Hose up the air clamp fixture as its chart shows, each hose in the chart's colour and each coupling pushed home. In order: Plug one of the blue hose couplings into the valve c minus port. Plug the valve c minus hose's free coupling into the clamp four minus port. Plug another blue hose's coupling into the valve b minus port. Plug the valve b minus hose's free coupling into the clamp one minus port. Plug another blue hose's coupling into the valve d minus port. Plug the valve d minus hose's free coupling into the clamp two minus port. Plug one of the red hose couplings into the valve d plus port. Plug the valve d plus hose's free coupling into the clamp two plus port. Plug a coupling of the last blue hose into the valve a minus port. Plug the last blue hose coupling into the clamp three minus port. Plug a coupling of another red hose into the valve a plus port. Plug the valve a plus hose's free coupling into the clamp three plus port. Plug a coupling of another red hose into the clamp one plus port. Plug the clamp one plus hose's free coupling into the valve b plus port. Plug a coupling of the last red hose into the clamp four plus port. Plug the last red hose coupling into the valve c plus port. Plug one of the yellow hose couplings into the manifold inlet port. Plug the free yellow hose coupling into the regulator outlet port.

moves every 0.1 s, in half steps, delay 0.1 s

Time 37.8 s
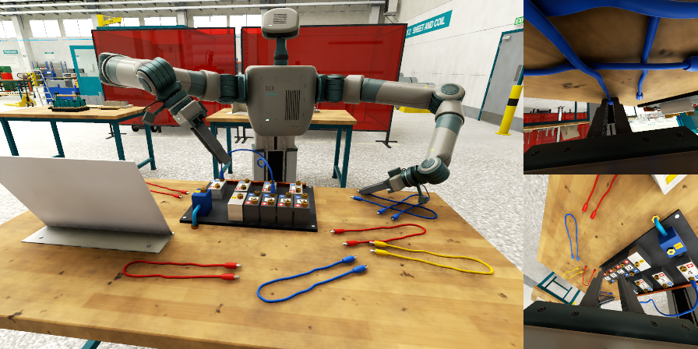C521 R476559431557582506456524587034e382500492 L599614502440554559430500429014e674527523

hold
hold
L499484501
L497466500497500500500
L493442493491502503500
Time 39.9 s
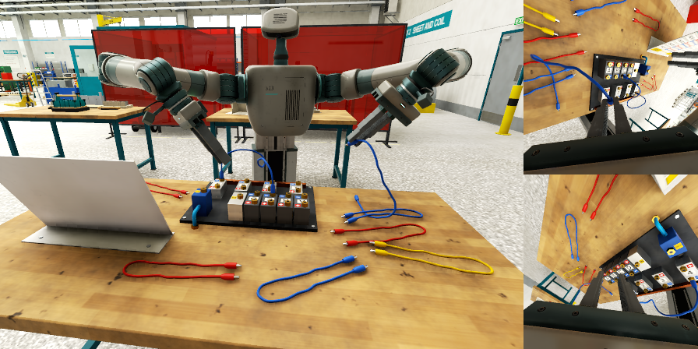C521 R476560431557582506456524587034e382500492 L565549448440576526420443481014e656497502

L419452372459518501500
L418456373459520501500e389482424
L415464376459520498500
L408480386459520498500
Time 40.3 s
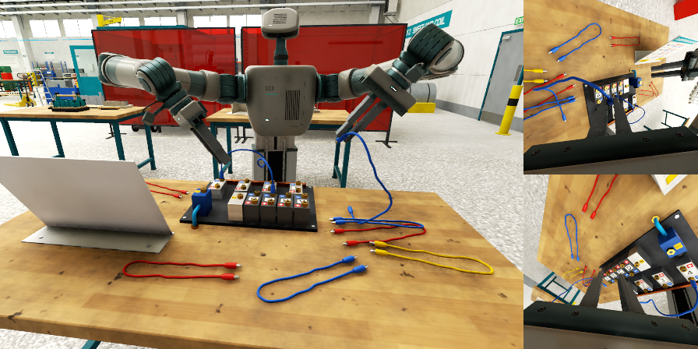C521 R476560431557582506456524587034e382500492 L551541425442580515420440505014e639494489

L400500399458520497500
L397532424459520495500
L400562453459522495500e431524464
L411592487460522494500e463530477
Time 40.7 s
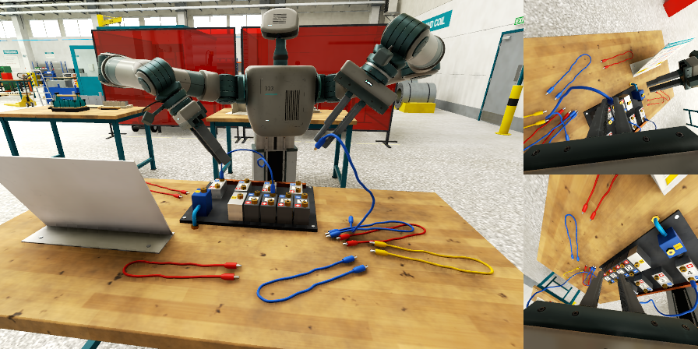C521 R476560431557582506456524587034e382500492 L533542409444583504421446529014e619493478

L423610516460522494500e490534487
L442612549462522493500
L461600577462522490500
L486578609462524490500
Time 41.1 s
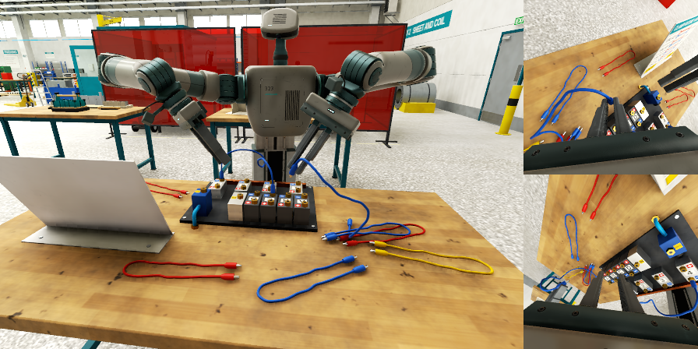C521 R476560431557582506456524587034e382500492 L520560412448585492424458550014e616497476

L503560634465524490500e558470533
L514548649466526488500
L517546654468526487500
L519546647469526486500
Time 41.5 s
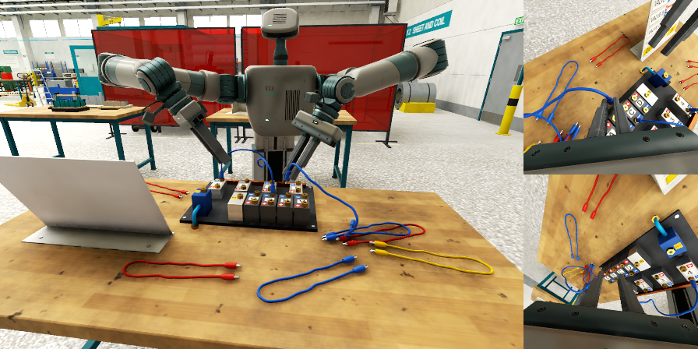C521 R476559432557582506456524587034e382500492 L520571433452585479430477568014e626492482

L519548636470524484500
L513552605475520486500
L511556574480516489500
L505552540487510493500e493538484
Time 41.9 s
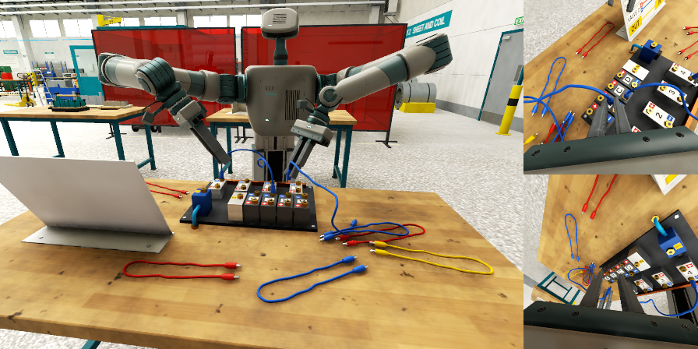C521 R476559432557582506456524587034e382500492 L523580455456585471439496579014e630489485

L504542518e493532487
L503526509
hold
hold
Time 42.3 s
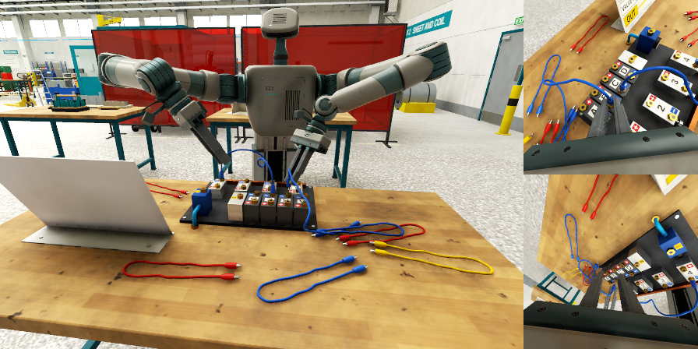C521 R476560431557582506456524587034e382500492 L523587458457585469441500581014e630495483

hold
hold
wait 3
L503498503
hold
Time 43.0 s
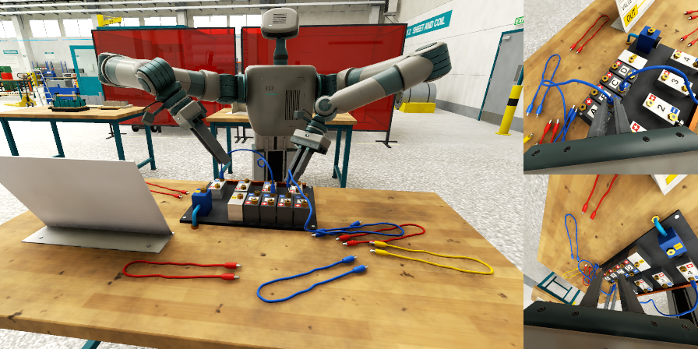C521 R476559431557582506456524587034e382500492 L523587458457585469441500581014e630495483

hold
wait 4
L501504501
L501508501497502500500
L501514501
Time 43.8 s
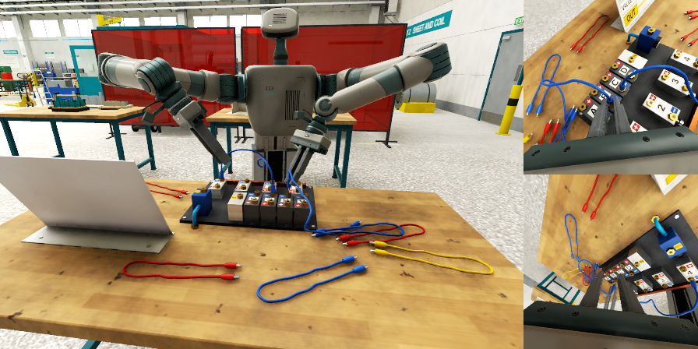C521 R476559431557582506456524587034e382500492 L523588458457585469441500581014e630495483

L501516501
L501516501
L501514501
hold
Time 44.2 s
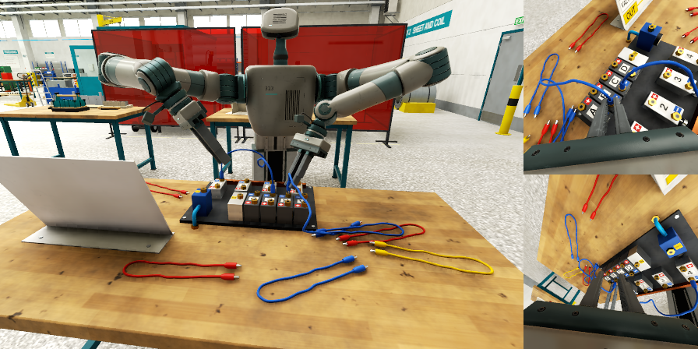C521 R476559431557582506456524587034e382500492 L523590458457584468442501581014e630498482

L501506501
hold
hold
hold
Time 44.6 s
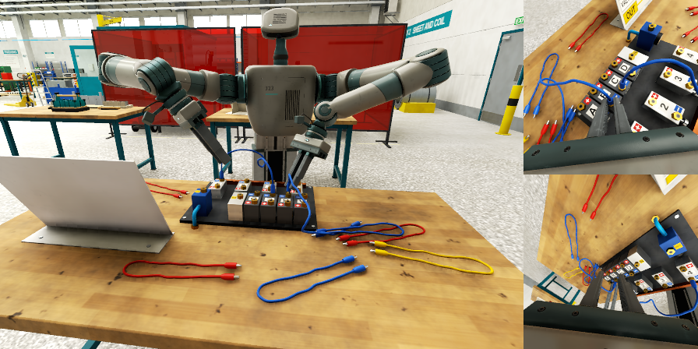C521 R476559432557582506456524587034e382500492 L523591458457584468442501582014e630499482

hold
hold
L501508501
L501512501
